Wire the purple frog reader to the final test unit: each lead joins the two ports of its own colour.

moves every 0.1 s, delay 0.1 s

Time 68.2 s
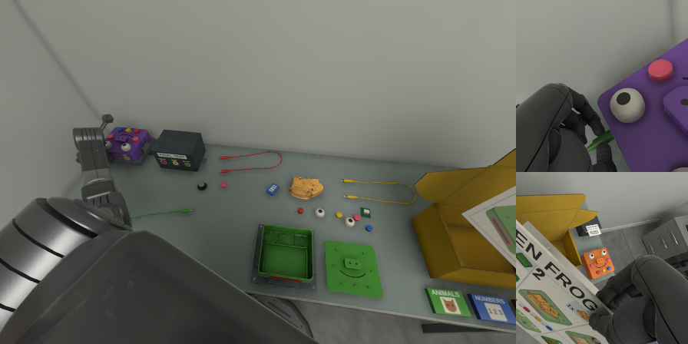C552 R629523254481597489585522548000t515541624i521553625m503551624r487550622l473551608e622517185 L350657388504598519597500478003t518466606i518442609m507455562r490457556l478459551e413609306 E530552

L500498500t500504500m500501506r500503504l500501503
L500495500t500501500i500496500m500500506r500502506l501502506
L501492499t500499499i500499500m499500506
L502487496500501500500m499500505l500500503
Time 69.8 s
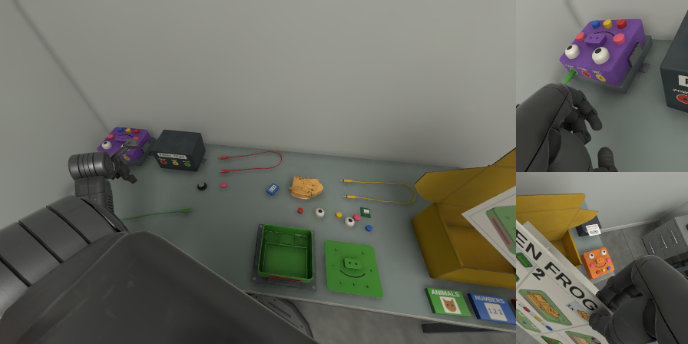C552 R629523254480597489585523548000t515541624i521553625m503551624r487550622l473551608e622517185 L394645360514598514567501425011t518472606i518434608m506457574r490460566l479460559e421626266 E530552

L559508466499525499500e490487447
L557512468499524499500e476477448
L554516469499523499500e470472453
L547517473500520498500e479476464
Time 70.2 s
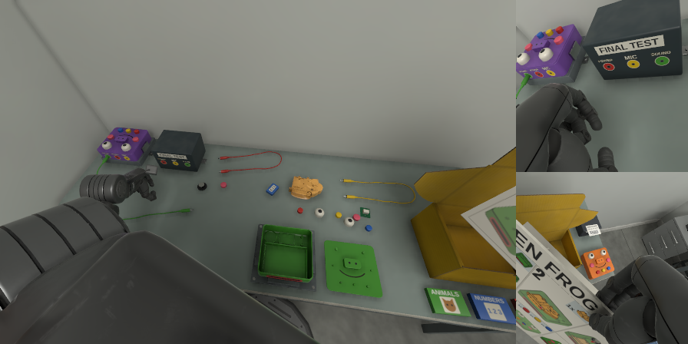C552 R629523254480597489585522548000t515541624i521553625m503551624r487550622l473551608e622517185 L416648346518598508539500408011t518472606i518434608m506457574r490460566l479460559e419622246 E530552

L538515479500517498500e488483475
L528512485500513499500
L518508491500508499500
L509504496
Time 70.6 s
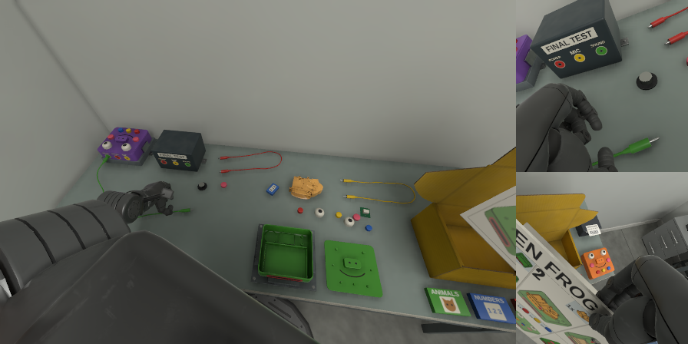C552 R629523254480597489585522548000t515541624i521553625m503551624r487550622l473551608e622517185 L430654338520598504520500402011t518472606i518434608m506457574r490460566l479460559e414615236 E530552

hold
hold
hold
hold
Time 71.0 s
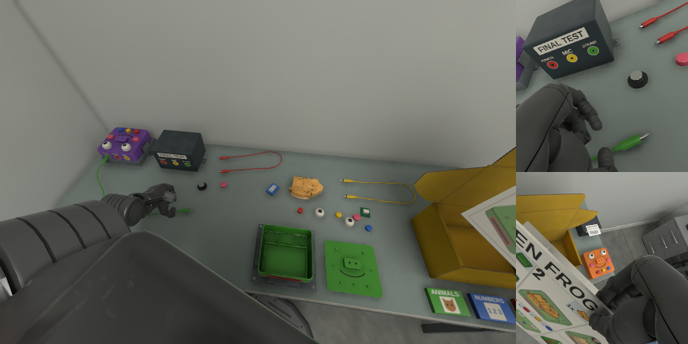C552 R629523254480597489585522548000t515541624i521553625m503551624r487550622l473551608e622517185 L431654337521598504518500402011t518472606i518434608m506457574r490460566l479460559e414615234 E530552

Rt500529485r500499500 L499500502
L498500502
hold
hold
